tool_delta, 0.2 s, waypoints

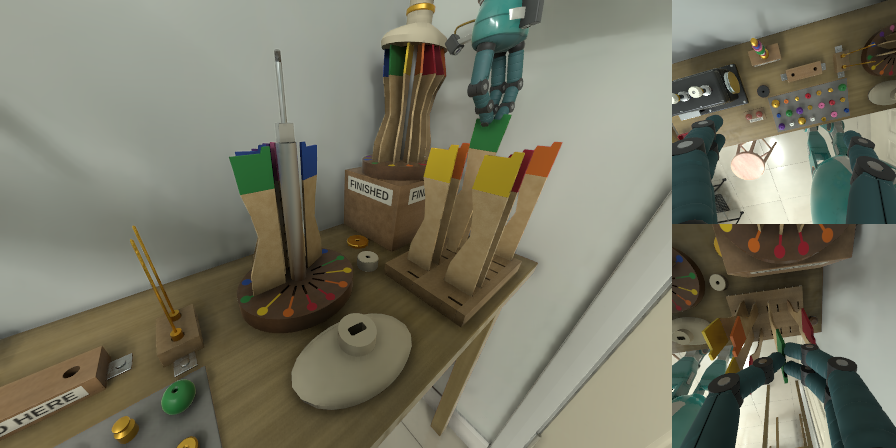R 247 7 399, 13 99 -9, 85 -6 53, 0, tips 0 -8 144, 12 7 146, -12 7 146. L -380 -72 24, 0 100 1, 95 -1 33, 126, tips 0 75 145, 12 -74 147, -12 -74 147. Base. Head -19 27. Camera 1054, 0 45 89, 100 0 0

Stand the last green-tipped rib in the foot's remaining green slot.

R427497505505497534500t500518489i500486493m500486493 L500500500501499500500 B500501500 E500499
